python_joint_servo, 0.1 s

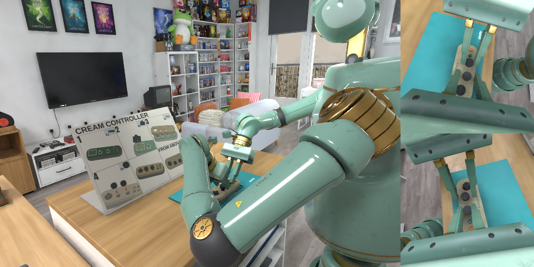R joints 66 31 -77 119 -138 71 -16, 397 28 918, 11 61 -79, 98 -19 0, 19. L joints 51 38 -52 113 -124 94 -71, 405 69 919, -13 -60 -79, -98 20 1, 33. Torso joints 316. Base. Camera 111 721 1317, 47 -83 -29, -88 -48 -4
right.servo_j([1.146, 0.548, -1.344, 2.082, -2.414, 1.245, -0.277])
right.gripper.move(0.019)
left.servo_j([0.894, 0.672, -0.914, 1.967, -2.159, 1.634, -1.234])
left.gripper.move(0.033)
torso.move(0.316)
base.move(0.000, 0.000, 0.000)

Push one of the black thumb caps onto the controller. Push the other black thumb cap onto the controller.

right.servo_j([1.146, 0.547, -1.345, 2.081, -2.415, 1.245, -0.276])
right.gripper.move(0.032)
left.servo_j([0.893, 0.672, -0.914, 1.966, -2.158, 1.633, -1.235])
left.gripper.move(0.032)
